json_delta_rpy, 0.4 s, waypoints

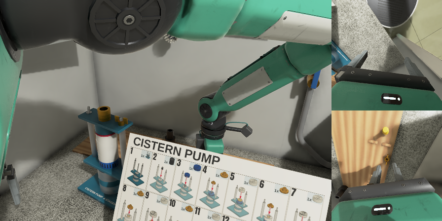R 367 -561 863, 0 0 -100, -93 37 0, 33. L 347 2 942, 0 0 -100, 0 100 0, 110. Base. Camera -203 -198 1402, 83 -32 -46, -36 -93 0

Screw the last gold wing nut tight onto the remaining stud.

{"right": {"position": {"x": -4.5, "y": -4.6, "z": -52.4}, "rotation": {"roll": -0.3, "pitch": 0.2, "yaw": 0.7}}, "left": {"position": {"x": 0.0, "y": 0.5, "z": -0.1}, "rotation": {"roll": -0.1, "pitch": 0.0, "yaw": 0.0}}, "base": {"forward": 0.0, "left": 0.1, "turn_left": 0.0}}
